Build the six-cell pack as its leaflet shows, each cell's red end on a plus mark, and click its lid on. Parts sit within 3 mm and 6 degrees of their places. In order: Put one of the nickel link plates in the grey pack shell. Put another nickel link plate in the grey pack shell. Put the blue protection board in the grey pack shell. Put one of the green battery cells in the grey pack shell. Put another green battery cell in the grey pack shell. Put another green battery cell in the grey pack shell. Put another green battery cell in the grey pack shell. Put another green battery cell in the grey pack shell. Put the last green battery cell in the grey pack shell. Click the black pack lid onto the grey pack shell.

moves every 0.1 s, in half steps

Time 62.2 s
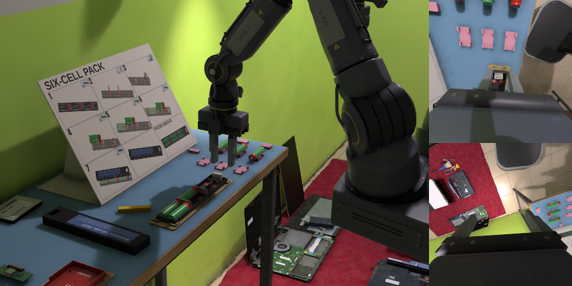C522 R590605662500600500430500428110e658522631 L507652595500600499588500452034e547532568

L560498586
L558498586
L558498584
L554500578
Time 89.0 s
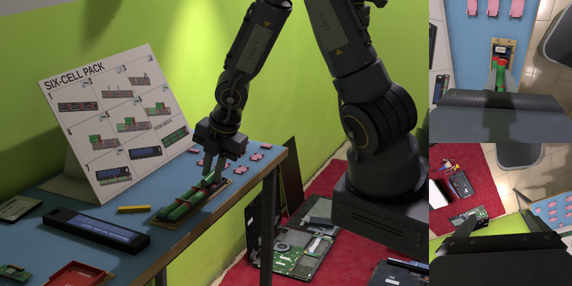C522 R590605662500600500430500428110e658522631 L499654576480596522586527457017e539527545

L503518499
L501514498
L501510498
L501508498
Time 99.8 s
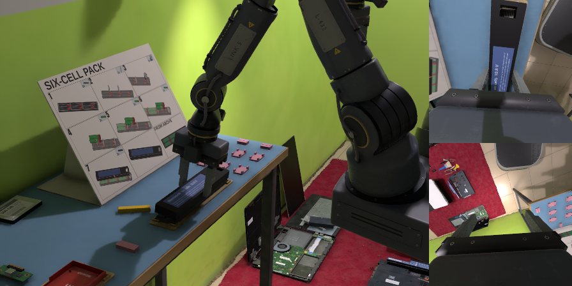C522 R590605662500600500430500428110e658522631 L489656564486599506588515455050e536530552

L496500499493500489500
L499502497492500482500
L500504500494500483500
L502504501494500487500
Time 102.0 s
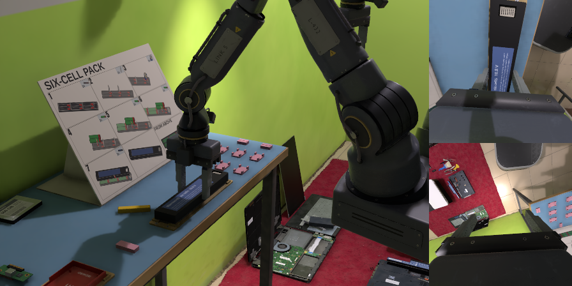C522 R590605662500600500430500428110e658522631 L489659564500600500588500453050e532535557

L503502499
L503498499
L503494499
L503492499
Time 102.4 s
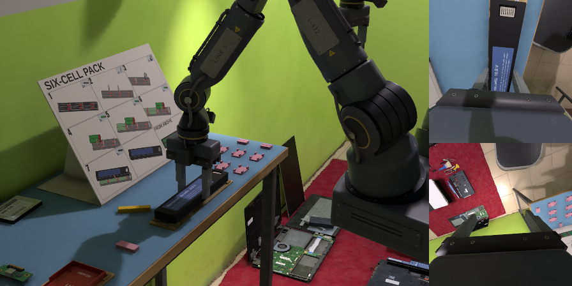C522 R590605662500600500430500428110e658522631 L489659564500600500588500453050e533535557

L501492498
hold
hold
L503496499
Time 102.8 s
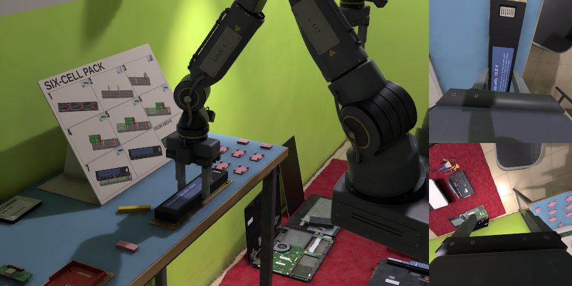C522 R590605662500600500430500428110e658522631 L489658564500600500588500453050e533535557

hold
hold
L503500499
L501504498
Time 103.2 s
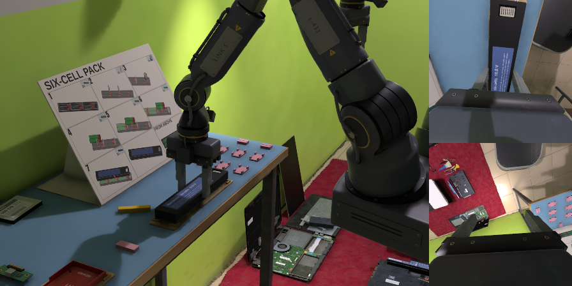C522 R590605662500600500430500428110e658522631 L489658564500600500588500453050e533535557

L501504498
L503504499503498499522
hold
L503500499500498500500
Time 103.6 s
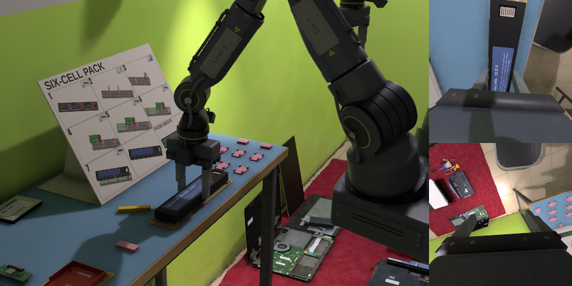C522 R590605662500600500430500428110e658522631 L489659564500600500588500453050e532535557

hold
hold
hold
L500496500
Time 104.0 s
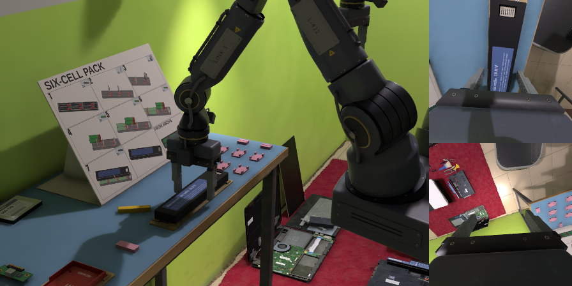C522 R590605662500600500430500428110e658522631 L489659564500600500589500454072e532535557

L501488498
L501474498
L503454499
L502436501
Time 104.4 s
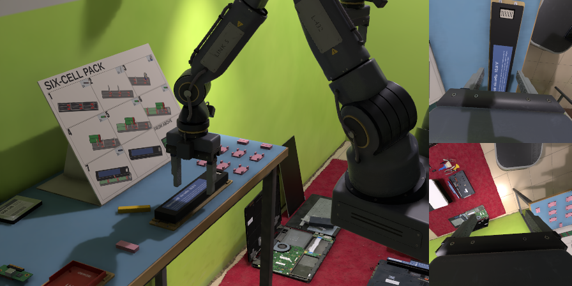C522 R590605662500600500430500428110e658522631 L489654564500600500589500454072e536532555

L500422500
L501418498
L501426498
L501442498
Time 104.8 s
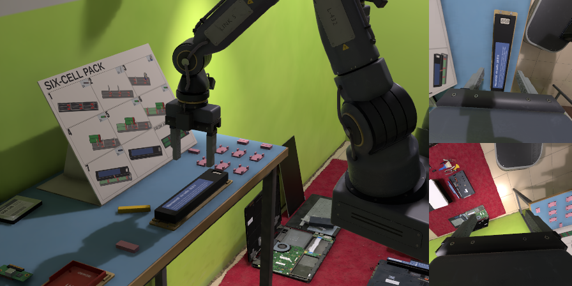C522 R590605662500600500430500428110e658522631 L489639564500600500589501454072e545525548

L501462498
L503476499
L503488499
hold
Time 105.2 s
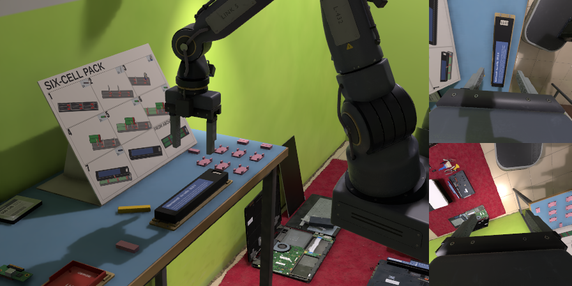C522 R590605662500600500430500428110e658522631 L489632564500600500589500454072e548524545

hold
hold
hold
hold
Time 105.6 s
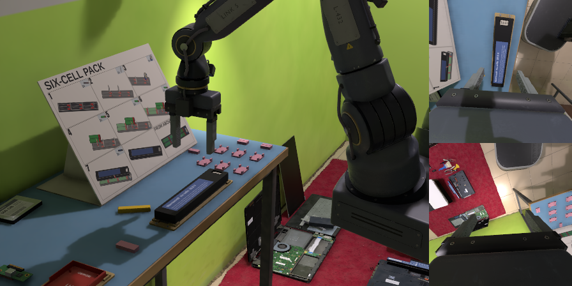C522 R590605662500600500430500428110e658522631 L489631564500600500589500454072e548524545

hold
hold
hold
hold
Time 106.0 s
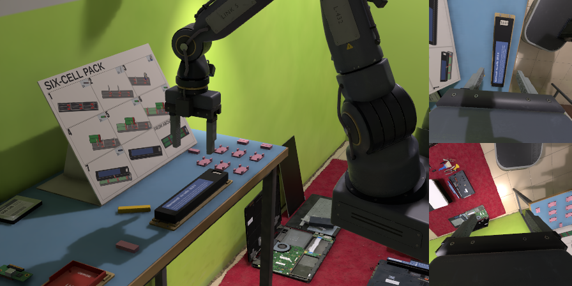C522 R590605662500600500430500428110e658522631 L489632564500600500589500454072e548524546

done
